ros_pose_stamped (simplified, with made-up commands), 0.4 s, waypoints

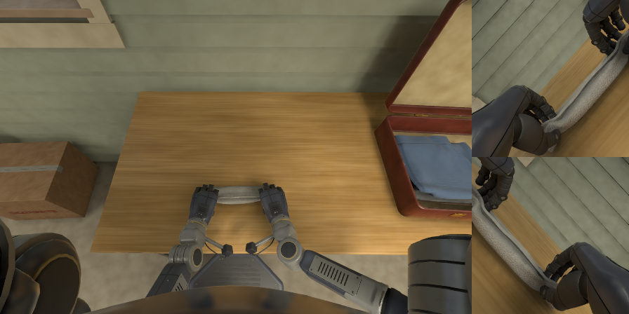R 363 -94 828, 54 1 -84, 80 29 52, 10, tips 15 34 124, 21 59 126, 4 59 125, -13 53 122, -27 55 110. L 353 88 829, 54 1 -84, -81 26 -52, 12, tips 15 -33 124, 21 -60 125, 4 -60 125, -12 -61 122, -28 -63 110. Base. Head 1 60. Camera 97 1 1560, 50 1 -87, 2 -100 0
right_pose: {position: {x: 0.3629, y: -0.0941, z: 0.8284}, orientation: {x: 0.569, y: 0.772, z: 0.174, w: 0.224}}
right_gripper: {position: 0.0098}
right_thumb: {thumb_x: 0.0154, thumb_y: 0.0343, thumb_z: 0.1245}
right_index: {index_x: 0.0211, index_y: 0.0589, index_z: 0.1258}
right_middle: {middle_x: 0.0039, middle_y: 0.0592, middle_z: 0.1248}
right_ring: {ring_x: -0.0128, ring_y: 0.0534, ring_z: 0.1220}
right_little: {little_x: -0.0272, little_y: 0.0547, little_z: 0.1096}
left_pose: {position: {x: 0.3531, y: 0.0882, z: 0.8285}, orientation: {x: -0.587, y: 0.759, z: -0.168, w: 0.227}}
left_gripper: {position: 0.0123}
left_thumb: {thumb_x: 0.0150, thumb_y: -0.0331, thumb_z: 0.1240}
left_index: {index_x: 0.0211, index_y: -0.0603, index_z: 0.1251}
left_middle: {middle_x: 0.0039, middle_y: -0.0605, middle_z: 0.1251}
left_ring: {ring_x: -0.0125, ring_y: -0.0606, ring_z: 0.1216}
left_little: {little_x: -0.0279, little_y: -0.0632, little_z: 0.1095}
base: {forward: 0.0000, left: 0.0000, turn_left: 0.000}
head: {pan: 0.018, tilt: 1.048}

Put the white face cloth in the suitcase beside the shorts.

right_pose: {position: {x: 0.3645, y: -0.0945, z: 0.8294}, orientation: {x: 0.569, y: 0.772, z: 0.173, w: 0.224}}
right_gripper: {position: 0.0082}
right_thumb: {thumb_x: 0.0153, thumb_y: 0.0354, thumb_z: 0.1243}
right_index: {index_x: 0.0211, index_y: 0.0582, index_z: 0.1251}
right_middle: {middle_x: 0.0040, middle_y: 0.0580, middle_z: 0.1240}
right_ring: {ring_x: -0.0128, ring_y: 0.0547, ring_z: 0.1219}
right_little: {little_x: -0.0272, little_y: 0.0572, little_z: 0.1096}
left_pose: {position: {x: 0.3541, y: 0.0888, z: 0.8295}, orientation: {x: -0.587, y: 0.760, z: -0.167, w: 0.226}}
left_gripper: {position: 0.0061}
left_thumb: {thumb_x: 0.0154, thumb_y: -0.0393, thumb_z: 0.1225}
left_index: {index_x: 0.0207, index_y: -0.0573, index_z: 0.1238}
left_middle: {middle_x: 0.0040, middle_y: -0.0599, middle_z: 0.1245}
left_ring: {ring_x: -0.0125, ring_y: -0.0556, ring_z: 0.1216}
left_little: {little_x: -0.0279, little_y: -0.0572, little_z: 0.1095}
head: {pan: 0.020, tilt: 1.046}
